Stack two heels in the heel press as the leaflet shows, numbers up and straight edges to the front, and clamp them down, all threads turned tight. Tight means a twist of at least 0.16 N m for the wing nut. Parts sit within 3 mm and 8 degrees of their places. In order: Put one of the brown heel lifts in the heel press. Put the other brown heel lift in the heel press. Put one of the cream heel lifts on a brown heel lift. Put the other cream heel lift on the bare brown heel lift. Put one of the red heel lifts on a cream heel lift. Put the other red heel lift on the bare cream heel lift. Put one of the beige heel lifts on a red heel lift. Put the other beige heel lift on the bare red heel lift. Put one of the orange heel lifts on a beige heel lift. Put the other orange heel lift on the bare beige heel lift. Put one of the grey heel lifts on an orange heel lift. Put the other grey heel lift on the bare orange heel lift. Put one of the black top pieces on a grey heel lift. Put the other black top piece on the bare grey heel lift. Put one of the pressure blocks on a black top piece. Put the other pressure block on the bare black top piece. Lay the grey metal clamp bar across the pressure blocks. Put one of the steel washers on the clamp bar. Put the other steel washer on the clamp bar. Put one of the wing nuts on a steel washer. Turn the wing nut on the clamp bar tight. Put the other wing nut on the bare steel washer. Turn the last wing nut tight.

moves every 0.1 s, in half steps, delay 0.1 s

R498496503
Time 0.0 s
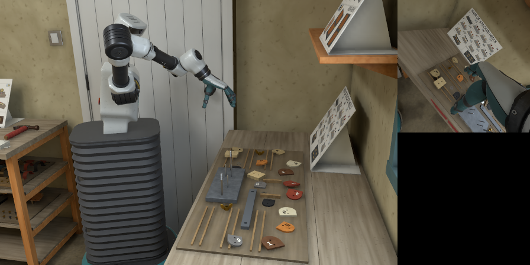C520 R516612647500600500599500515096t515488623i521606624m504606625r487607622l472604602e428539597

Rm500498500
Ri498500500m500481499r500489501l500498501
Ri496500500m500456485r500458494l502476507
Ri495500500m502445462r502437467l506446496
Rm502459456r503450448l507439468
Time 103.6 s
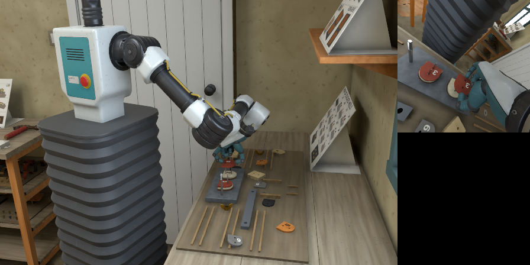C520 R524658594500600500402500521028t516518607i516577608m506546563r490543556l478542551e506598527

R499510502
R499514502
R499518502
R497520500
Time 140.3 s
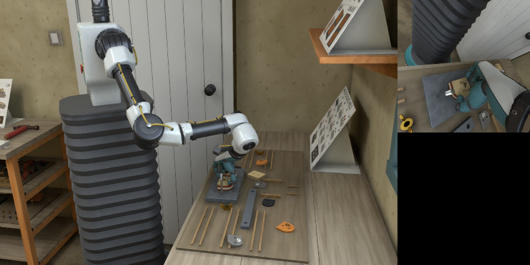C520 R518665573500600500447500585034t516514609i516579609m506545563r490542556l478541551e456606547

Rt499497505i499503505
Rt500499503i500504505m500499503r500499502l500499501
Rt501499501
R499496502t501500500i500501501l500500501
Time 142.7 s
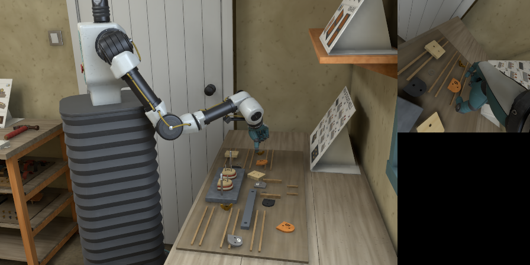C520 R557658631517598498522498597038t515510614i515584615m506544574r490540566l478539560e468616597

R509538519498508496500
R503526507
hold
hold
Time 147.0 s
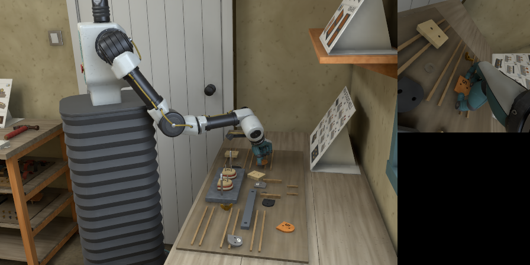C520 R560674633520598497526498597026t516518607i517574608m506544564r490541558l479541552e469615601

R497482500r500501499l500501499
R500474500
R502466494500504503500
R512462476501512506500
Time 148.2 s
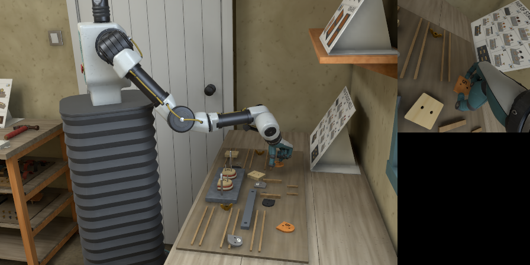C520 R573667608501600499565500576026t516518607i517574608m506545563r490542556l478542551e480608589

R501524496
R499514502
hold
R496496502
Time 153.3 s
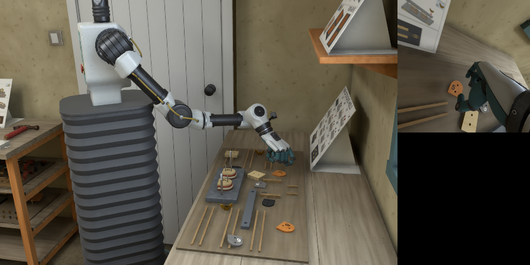C520 R574666606500600500574500433030t516516608i516578608m506543574r490540566l479539559e476610610

R499546502
R499534502
R497520500
R497508500
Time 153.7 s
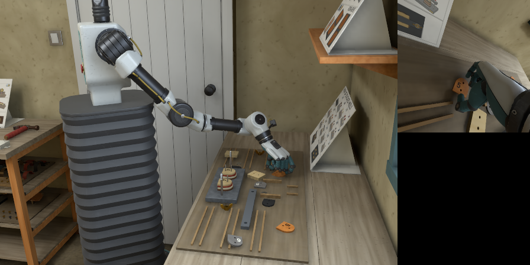C520 R574674606500600500575500434030t516516608i516578608m506543574r490540566l479539559e477609610

hold
hold
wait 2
Rt501504499i501495500
hold
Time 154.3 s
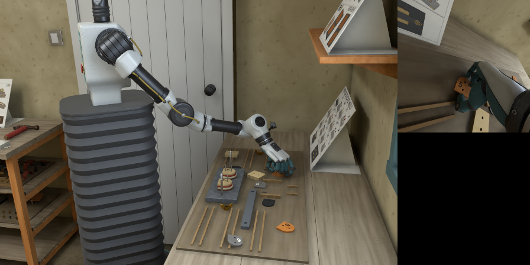C520 R574676605500600500575500434030t516516607i516578608m506543574r490540566l479539559e477608610

Rt501504499i501495500
Rt500501499i500499499
Rt500504499i500497498m500500498r500501498l500500499
Rm500500497r500500497l500500497
Rt500505499i501496499m500500497
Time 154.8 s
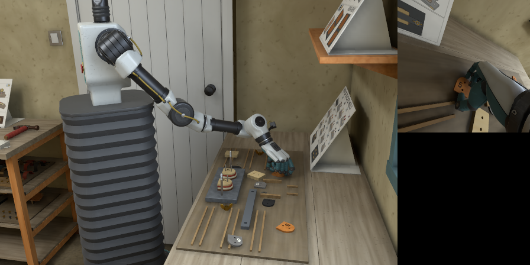C520 R574676605500600500575500434026t516518606i516575607m506543574r490540565l479539559e477608610

Ri501495499m500500497r500500497l501501497
Rm500500497r500500497
Rm500500497l501501498
R497496500m500500497r500500497l500500498
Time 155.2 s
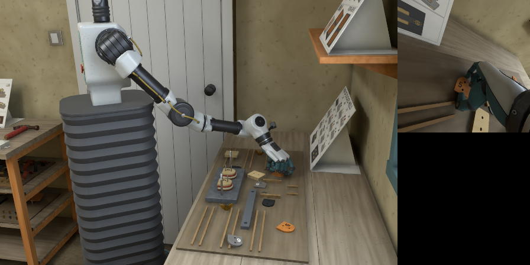C520 R574676606500600500575500434026t516519607i517575607m506544570r491540561l479540555e477608610

hold
Rm500500497r500501497l500500498
hold
Rm500500497r499501498l500501498
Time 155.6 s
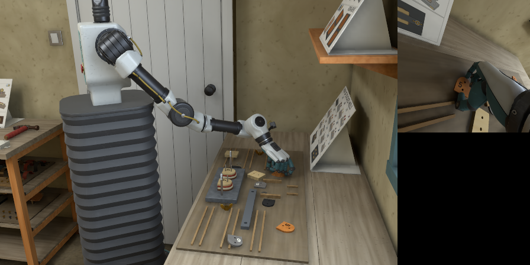C520 R574676605500600500575500434026t516519607i517575607m506544566r491540559l479540553e477608610

R497494500
R497490500
R499486502m500501499r500502499l500501499
R499484502
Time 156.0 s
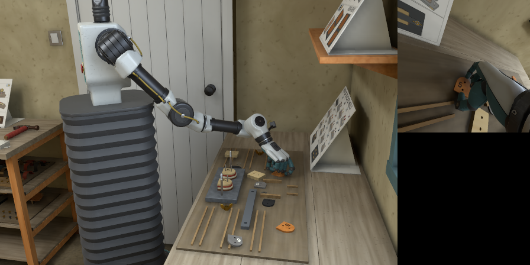C520 R574675605500600500575500434026t516519607i517575607m506544563r490541557l478541551e477609610

R497474500
R494460501
R486446500500496500500
R471432497500492500500
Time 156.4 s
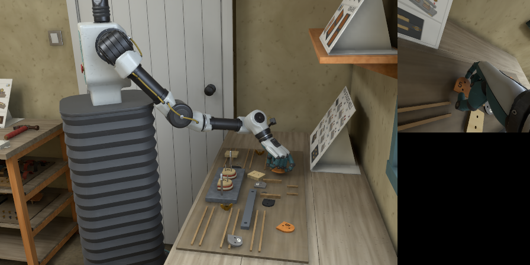C520 R574670605500600500575500434026t516519607i517575607m506545563r490543556l478542551e476610610

R451430490500488500500
R433438485500482500500
R419450483500478500500
R403462478500474500500
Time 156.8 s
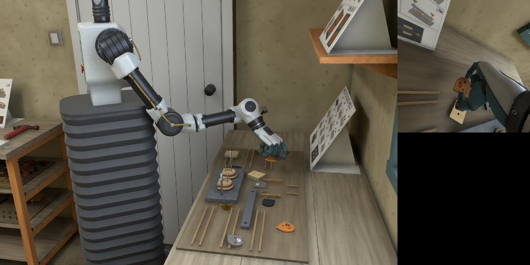C520 R564657603500600500581500441026t516519607i517575607m506545563r490543556l478542551e465617605

R386476474499470502500
R382490473499470502500
R386498474500470500500
R400504479500474500500
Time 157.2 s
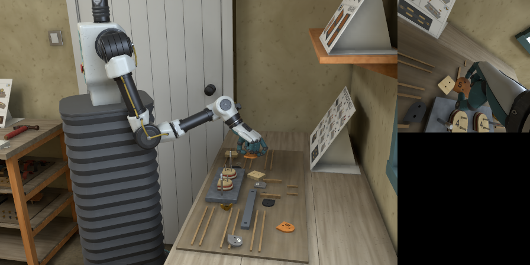C520 R539652597500600500592500461026t516519607i517575607m506545563r490543556l478542551e437627592

R418506484500478500500
R444510490502484501500
R467516494500490503500
R485512497
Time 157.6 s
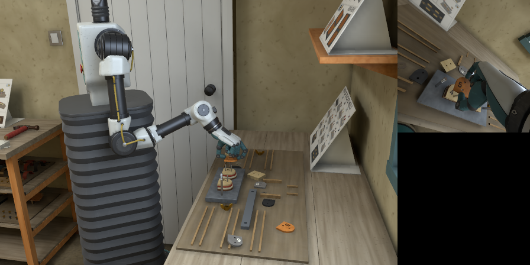C520 R524654594501600500597499474026t516519607i517575607m506545563r490543556l478542551e425627585

hold
R500500503
hold
hold
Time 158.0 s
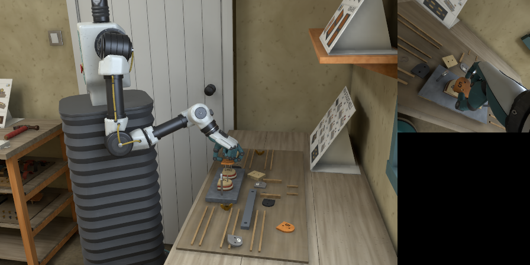C520 R522656594500600500597500476026t516519607i517575607m506545563r490543556l478542551e423627584

hold
hold
R503498502
hold
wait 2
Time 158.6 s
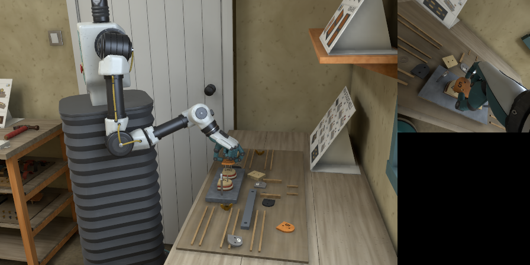C520 R523656594500600500597500476026t516519607i517575607m506545563r490543556l478542551e423627584

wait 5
R499496504
R498496506
R499500504
R500506503
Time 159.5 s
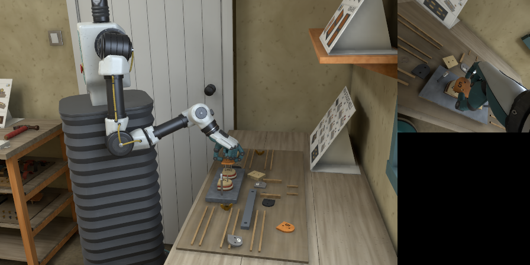C520 R523656594500600500597500476026t516519607i517575607m506545563r490543556l478542551e423627584

R499508502
R499508502
R499508502
R500510503
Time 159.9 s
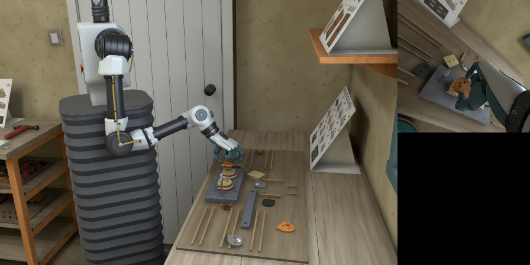C520 R523658594500600500597500476026t516519607i517575607m506545563r490543556l478542551e422627585

R500512503
R499514502
R499516502
R500516503
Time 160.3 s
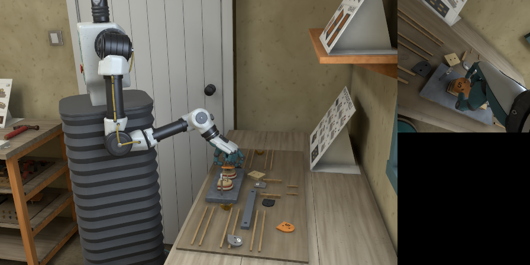C520 R523661594500600500597500476026t516519607i517576608m506545563r490543556l478542551e422627585

R500514503
R499508502
hold
hold
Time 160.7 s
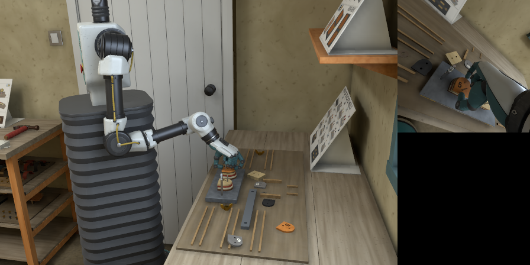C520 R523664594500600500597500476026t516519607i517575608m506545563r490543556l478542551e421627585

R500498503t501503499i500496499
Rt500501500i500499500
Rt499499500i500501500
Rt498497501i500503500
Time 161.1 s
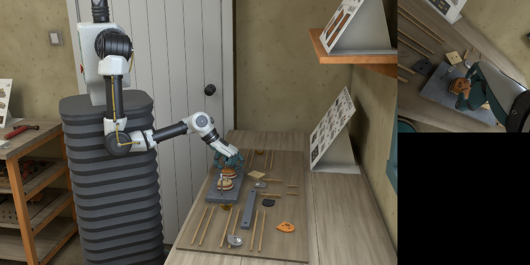C520 R523664594500600500597500476026t516519607i516576608m506545563r490543556l478542551e421627585

Rt500498501
Rm500499505r500498504l500498504
Rt501499500m500498507r500499504l500499503
R499494502m500498507r500498507l501498505
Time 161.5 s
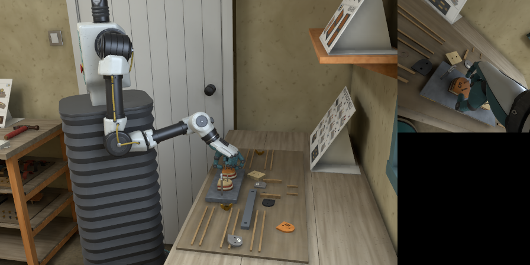C520 R523664594500600500597500476029t516517608i516578608m506544566r490542558l478541553e421627585

R499492502m500500506
R499486502m500501504r500500503l500500502
R500480503m500501503r500500502l500500502
R503470500r500500502l500499502
